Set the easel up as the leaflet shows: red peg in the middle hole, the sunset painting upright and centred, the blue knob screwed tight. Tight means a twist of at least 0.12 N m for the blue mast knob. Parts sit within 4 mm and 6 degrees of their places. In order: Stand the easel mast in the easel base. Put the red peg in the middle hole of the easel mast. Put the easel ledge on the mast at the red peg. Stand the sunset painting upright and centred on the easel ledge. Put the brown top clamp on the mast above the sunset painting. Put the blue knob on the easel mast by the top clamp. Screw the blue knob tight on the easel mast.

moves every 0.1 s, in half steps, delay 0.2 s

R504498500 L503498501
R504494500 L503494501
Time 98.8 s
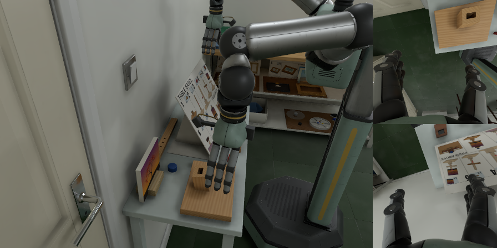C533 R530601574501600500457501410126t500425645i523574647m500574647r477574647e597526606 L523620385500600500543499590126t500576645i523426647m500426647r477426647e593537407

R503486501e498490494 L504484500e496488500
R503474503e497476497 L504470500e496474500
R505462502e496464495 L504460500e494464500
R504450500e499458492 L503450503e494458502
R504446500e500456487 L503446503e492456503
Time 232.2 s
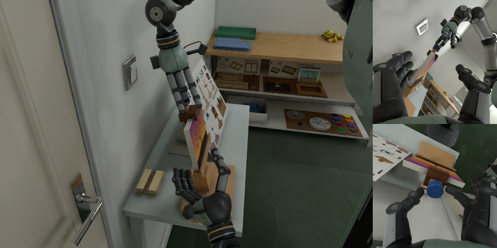C533 R495592426523597496544486411044t500468645i523599632m500530646r477596635e551489459 L504614379472458586570430489090t500555645i523447647m500447647r477448647e594604288

R503498503474390505500r500504496e497504497
R503498503475386507500e497504497
R504498500475386507500r500502498e499504496
R504498500475384507500e498502494
R503500501474384505500e498504494
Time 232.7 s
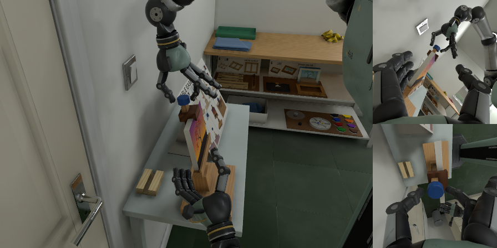C533 R495592426522597496597478510044t500468645i523602630m500530646r477597634e550489459 L504614379472458586570430489090t500555645i523447647m500447647r477448647e594604288

R503500501474386505500e497504497
R503500503475388507500e497504499
R503498503475386507500e499502498
R503496503475386507500e499502496
R503498501474386505500e499502496
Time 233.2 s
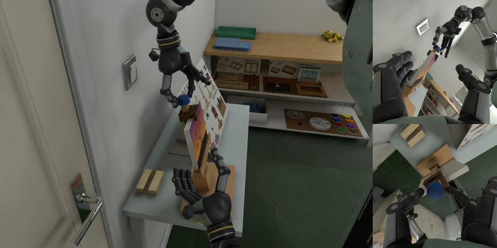C533 R495592426522597496537496593044t500468645i523602630m500530646r477596635e551489459 L504614379472458586570430489090t500555645i523447647m500447647r477448647e594604288

R503498501474384505500e499502496
R503498501475384507500e499502496
R503498501475388507500t500501500m500499500r500507494
R503498503482424504500t500504500m500496500
R505498502494470500500t500508500m500492500
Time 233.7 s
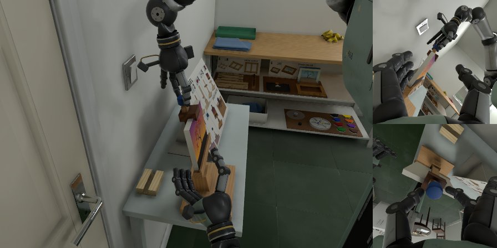C533 R494592426522598495445516582044t500468645i523602630m500530646r477596635e551488458 L504614379472458586570430489090t500555645i523447647m500447647r477448647e594604288

Rt500505500m500496500
R503500503500500500500t500505500m500496500
Rt500502500m500496500
R503498503t500504499m500494499r500501499
Rt500509497i500497503m500487496r500499501
R503498501500504500500t500513496i500493506m500482493r500495504
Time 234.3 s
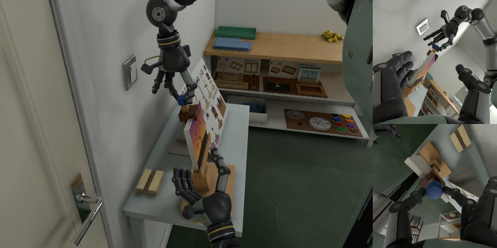C533 R495592426522597495434518573032t500473645i523602630m500523647r477600631e552487458 L504614379472458586570430489090t500555645i523447647m500447647r477448647e594604288

R503500501508540499500i500492506r500493506e484522514
R501498502518586498500t500513496i500493506m500482493r500492506e472542527
R501498504524610495500i500494505m500482494r500493505
R501498504525614493500i500493504r500494504
R503498501526614495500i500495504r500495503
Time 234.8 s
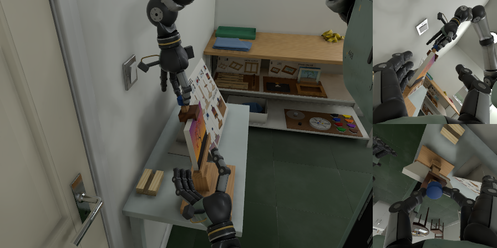C533 R495592426522598495481509598029t500475645i523594637m500522646r477592638e548493463 L504614379472458586570430489090t500555645i523447647m500447647r477448647e594604288

R503498501526612495500r500496503
R501498502526614495500r500496502
R501500502524614495500
R501500502526616495500r500499500e491522499
R501498502525612493500r500498501e497508491
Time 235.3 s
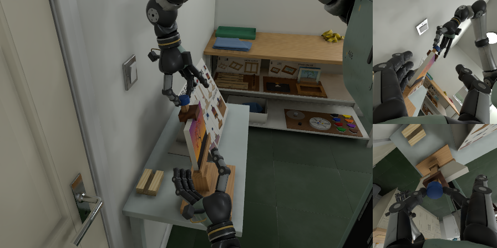C533 R495592426522597495583484553029t500475644i523587642m500522646r477585642e544501466 L504614379472458586570430489090t500555645i523447647m500447647r477448647e594604288

R501500502524608495500r500496502e497506492
R501500502524608495500e498506494
R501498504524610495500e498504494
R501500502524612495500m500480493r500497501e498502494
R501500502524610495500e498502494
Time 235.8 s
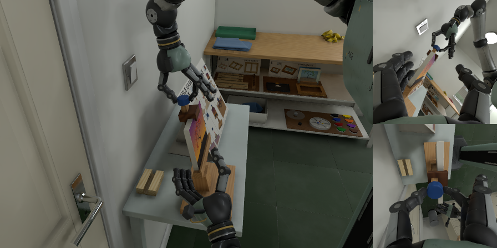C533 R495592426523597496590477462029t500476644i523587642m500523646r477581644e544502465 L504614379472458586570430489090t500555645i523447647m500447647r477448647e594604288

R501498504524612495500e498500494
R501500502524612495500t500511497r500498501e499502496
R501500502524610495500e499502496
R501500504523610494500e499502496
R501500504523610494500e499502496
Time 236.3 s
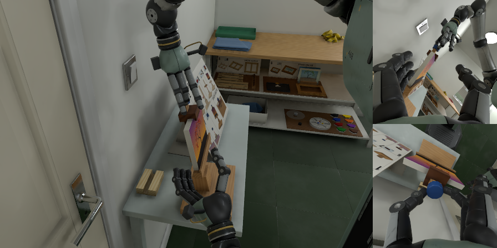C533 R495592426523597495510493401029t500476644i523587642m500523646r477578645e544502466 L504614379472458586570430489090t500555645i523447647m500447647r477448647e594604288

R501500504524612495500e497504499
R501500504524612495500e497504499
R501500504524610495500e499502496
R501500504524610495500e498500494
R501500502524610495500e499502496
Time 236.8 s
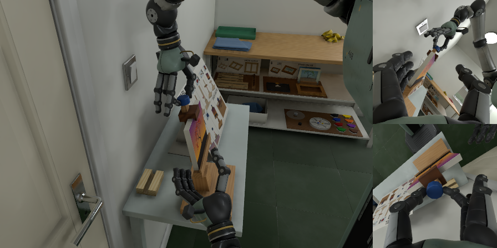C533 R495592426523597495421515441029t500475644i523587642m500522646r477577645e544502466 L504614379472458586570430489090t500555645i523447647m500447647r477448647e594604288

R501500504524606495500e499504496
R501500504520594497500e497506497
R501500502512560498500
hold
hold
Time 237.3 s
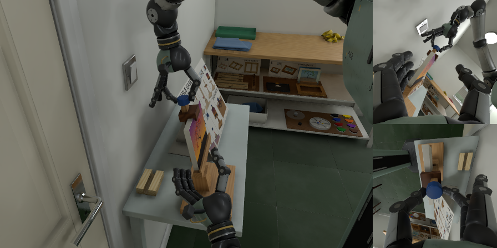C533 R495592426522597495406523526029t500475645i523587642m500521646r477577645e544503467 L504614379472458586570430489090t500555645i523447647m500447647r477448647e594605288

R503500501500500500500t500511497m500486495
Rt500504499i500501500m500494498
Rt500499500m500501500
R503500501498490501500
R503500501491452503500t500499500m500501500
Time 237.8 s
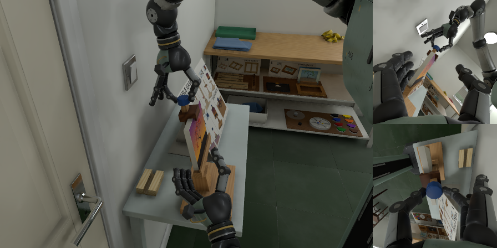C533 R495592426522597495406523527031t500473645i523586642m500522646r477577645e544503467 L504614379472458586570430489090t500555645i523447647m500447647r477448647e594604288

R503498503481412505500m500501500e508476488
R503498503477394506500t500498500i500501500m500503500r500502499
R503498503475390507500t500495500i500505497m500506500r500508496
R503498503474388505500t500495499i500509493m500506500r500514492
R503498503474386505500t500497500i500506495r500514492e515472477
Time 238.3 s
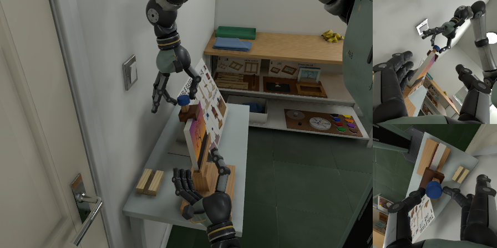C533 R494592426522597495414517452037t500470645i523589640m500525646r477579645e546498465 L504614379472458586570430489090t500555645i523447647m500447647r477448647e594604288

R504498500477388506500t500499500i500510492r500513491
R504496500477388506500t500501500i500510492r500512492
R504498500474390505500i500509493r500510493e501496491
R503498503474390505500i500507494r500507495e496504500
R501500504474388505500e495506498
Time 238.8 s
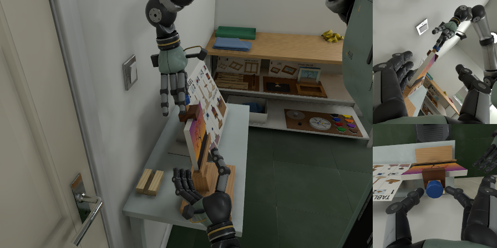C533 R495592426523597495511492401044t500468645i523600632m500530646r477601631e549491461 L504614379472458586571430489090t500555645i523447647m500447647r477448647e594604288

R501500504477390506500e496506495
R503500501477390506500e497508497
R504498500475388507500e499504496
R504498500474388505500e499502496
R503498503476388505500e498504494
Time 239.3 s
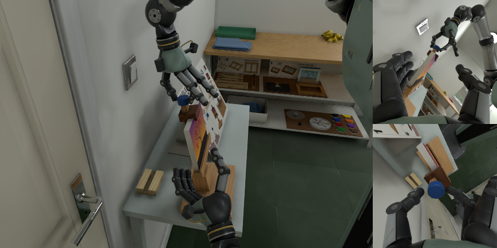C533 R494592426522597495586478453044t500468645i523602629m500530646r477602630e549492461 L504614379472458586570430489090t500555645i523447647m500447647r477448647e594604288

R503498503477390506500e497506497
R503498501475390507500e497504499
R503498501474388505500e497504497
R503498503476390505500e498504494
R505498502475388507500e500500496
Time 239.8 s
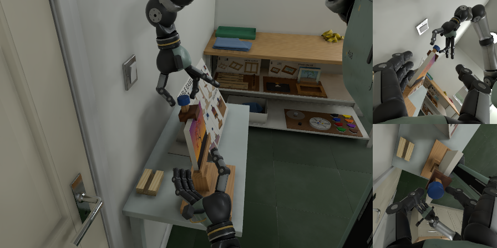C533 R494592426522597495582484555044t500468645i523602629m500530646r477602630e549492461 L504614379472458586570430489090t500555645i523447647m500447647r477448647e594604288

R504498500475390507500e501500497
R503498501475388507500e499502496
R503498501477390506500e498502494
R503498503477390506500e499500496
R503498503476396505500t500502500m500499500
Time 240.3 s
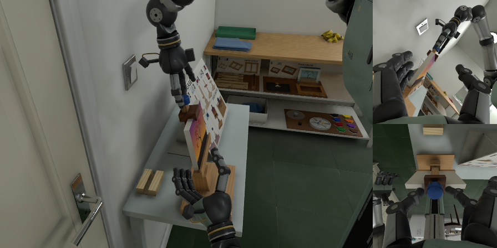C533 R494592426522598496492506599044t500468645i523602629m500530646r477602630e549491461 L504614379472458586570430489090t500555645i523447647m500447647r477448647e594604288

R503498503484434504500t500505500m500495500
R505500502494478502500t500508500
Rt500505500
R503498501500500500500t500505500m500496500
R501498502t500499500m500496500
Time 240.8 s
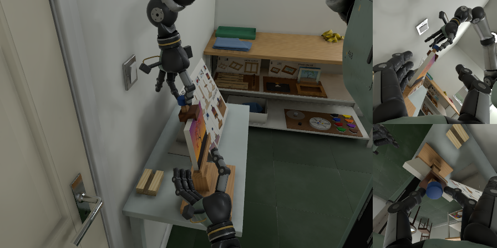C533 R495592426522597495445516582034t500473645i523602629m500525646r477602630e550490461 L504614379472458586570430489090t500555645i523447647m500447647r477448647e594604288

R501498504502508499500m500495500
R501500504510550498500t500505499i500499500m500494499e486522507
R503500501520592497500t500512497i500497503m500488496r500497503
R503500501523610494500t500516495i500493506m500483493r500494505e478538510
R504498500525614493500i500493506r500494505
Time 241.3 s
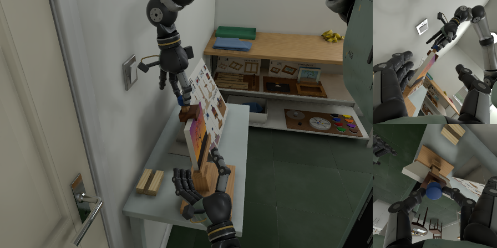C533 R494592426521598495478510597031t500474645i523600631m500522647r477602630e548493463 L504614379472458586570430489090t500555645i523447647m500447647r477448647e594604288

R504498500526614495500t500514496i500492506m500481494r500494505
R504498500526612495500m500481494r500494505
R503498501523612494500i500495503r500494505
R503498503523610494500i500495503r500494504e492518496
R503498503524610495500i500495503m500480493e497504492
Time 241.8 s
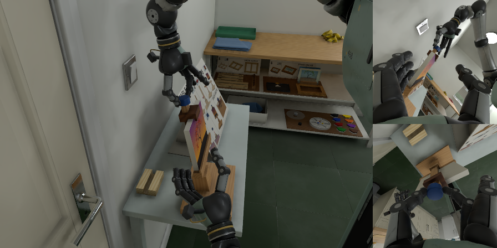C533 R494592426522597495580484558029t500476645i523590639m500523646r477592638e544501466 L504614379472458586570430489090t500555645i523447647m500447647r477448647e594604288

R504498500524608495500i500494503e499500492
R503498501523608494500e499502492
R501498502523610494500i500495502r500503498e495508493
R501500502524610495500i500495502e494508496
R501500502524610495500t500512496i500495502e499502496
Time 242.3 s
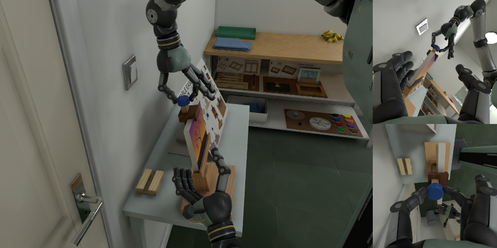C533 R495592426523597495588477458029t500477645i523582643m500523647r477585643e544502465 L505614379472458586571430489090t500555645i523447647m500447647r477448647e594604288

R501500502524612495500e498502494
R501500502524612495500e498502494
R501500502523612494500e499504496
R501500504523610494500e497506497
R501500504526610495500e499504498
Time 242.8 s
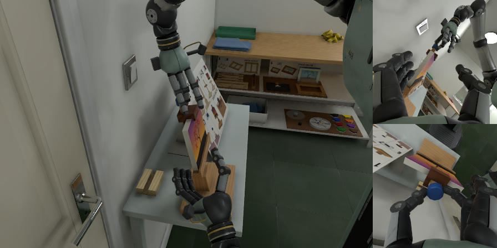C533 R495592426523597495515491402029t500477645i523578645m500523647r477586642e544502466 L504614379472458586571430489090t500555645i523447647m500447647r477448647e594604288

R502500506526612495500e499500498
R502500506524612495500e498504501
R502500506524608495500e498506501
R502500506524610495500e499502498
R501500504524612495500e499502496
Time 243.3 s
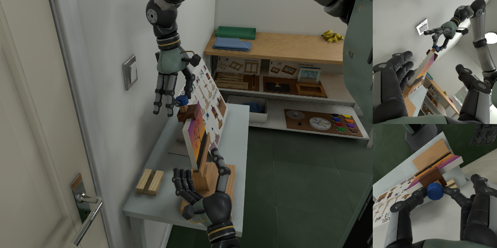C533 R495592426522597495418516445029t500477645i523578645m500523647r477586642e544503466 L504614379472458586570430489090t500555645i523447647m500447647r477448647e594604288

R502500506524610495500e497506499
R502500506521602494500e497504497
R500500506519592495500e500500494
R502500506512556498500
R502500506504520500500
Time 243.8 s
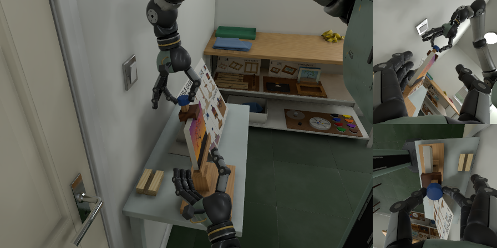C533 R495592426522597495410522536029t500476645i523578645m500522646r477586642e544503466 L504614379472458586570430489090t500555645i523447647m500447647r477448647e594604288

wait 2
R503498503500500500500t500510497m500486495r500502499
Rt500503499m500495499r500501500
Rt500499500m500501500
R504498505500498500500
R505498507t500499500m500501500
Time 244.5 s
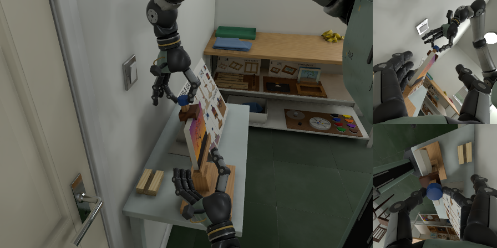C533 R495592426522597495411522540031t500474645i523578645m500523647r477586642e544503467 L504614379472458586570430489090t500555645i523447647m500447647r477448647e594604288

R505496507498492501500m500501500r500501500
R505496507490454502500t500498500i500502499m500503500r500502499
R504498505480412503500t500495500i500509496m500506500r500507495e509478484
R503498503476392505500t500494500i500516491r500512492
R504498500477392506500t500496500i500516490r500511492
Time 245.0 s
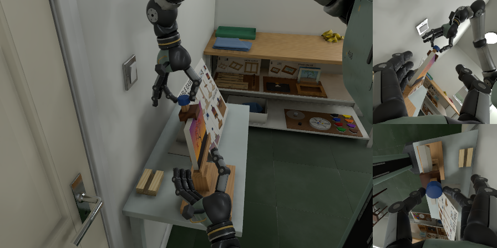C533 R495592427522597495403523506037t500471645i523580644m500526647r477587641e545500466 L504614379472458586570430489090t500555645i523447647m500447647r477448647e594604288

R504498500475390507500t500499500i500513491r500509493
R503498503474388505500i500510493r500507494
R503498503474390505500i500507495r500505495
R503498501476392505500i500504497e504492488
R503498501475392507500i500502498r500502498e499498492
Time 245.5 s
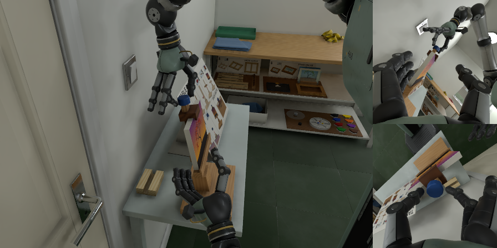C533 R495592427523597495455506411044t500468645i523601630m500530647r477601631e548494463 L504614379472458586570430489090t500555645i523447647m500447647r477448647e594604288

R503500501474392505500e496506495
R503500503474390505500e496506495
R503498503477390506500i500502498e497506492
R503498503477390506500e498506494
R504498500476392505500e496508495
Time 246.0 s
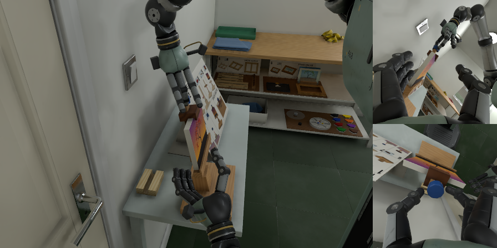C533 R495592427523597495544485412044t500468645i523600631m500530647r477602629e548493462 L504614379472458586570430489090t500555645i523447647m500447647r477448647e594604288

R504498500474390505500e496504495
R503500501475392507500e496504495
R503498503475390507500e498502494
R503498503477396506500t500502500i500502498m500498500e498502494
R503498501486434503500t500505500m500495500
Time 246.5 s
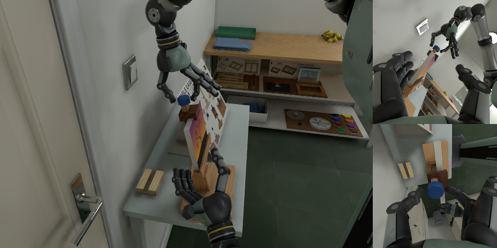C533 R495592427523597495597477496044t500468645i523600631m500530647r477602629e548494462 L504614379472458586570430489090t500555645i523447647m500447647r477448647e594604288

Rt500505500
Rt500505500m500495500
R503498503498500501500t500505500m500495500
Rt500505500m500499500
Rt500502499m500496499
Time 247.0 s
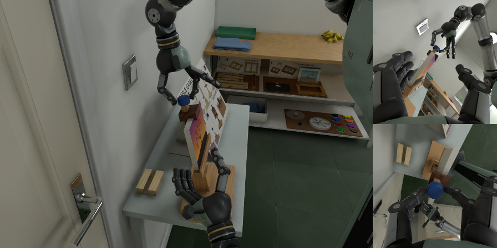C533 R495592427523597495594479526033t500474645i523600632m500525647r477602629e548493462 L504614379472458586570430489090t500555645i523447647m500447647r477448647e594604288

Rt500506498i500501499m500489497r500497503
Rt500510496i500497502m500481493r500495504
Rt500512496i500494505m500480493r500494505
R503498501502508499500t500513496i500494505m500479493r500494505
R503498501512548498500i500496503m500480493r500494505
